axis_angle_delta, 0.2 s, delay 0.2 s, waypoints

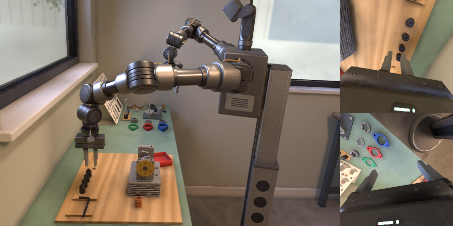R 446 -218 1146, 0 0 -100, -92 39 0, 110. L 607 435 958, -1 0 -100, 96 28 -1, 23. Base. Camera 88 1431 1533, 19 -93 -30, -97 -22 6

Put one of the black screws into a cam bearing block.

right position: 0.0 0.0 0.0
left position: 1.7 0.7 -3.1; rotation: 0.26 -0.87 -0.41 0.8; gripper: 2.0
base: 0.0 0.0 0.0
